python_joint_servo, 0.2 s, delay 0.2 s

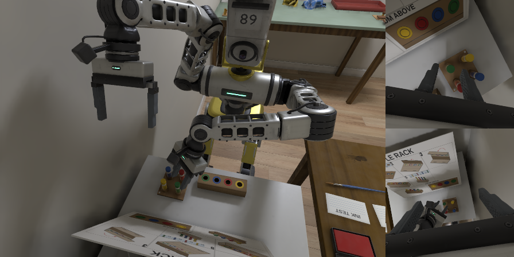R joints 159 -23 140 66 -135 -86 -24, 501 -210 384, 43 5 -90, 4 -100 -3, 110. L joints 112 2 -101 85 -83 64 -135, 462 -120 97, 31 -27 -91, -64 -77 1, 43. Torso joints 233. Base. Camera 769 26 689, -66 -21 -72, -28 96 -2
right.servo_j([2.783, -0.394, 2.440, 1.148, -2.364, -1.505, -0.422])
right.gripper.move(0.110)
left.servo_j([1.963, 0.038, -1.764, 1.489, -1.449, 1.117, -2.361])
left.gripper.move(0.043)
torso.move(0.233)
base.move(0.000, 0.000, 0.000)

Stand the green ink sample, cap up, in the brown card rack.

left.servo_j([1.947, 0.038, -1.753, 1.476, -1.450, 1.106, -2.462])
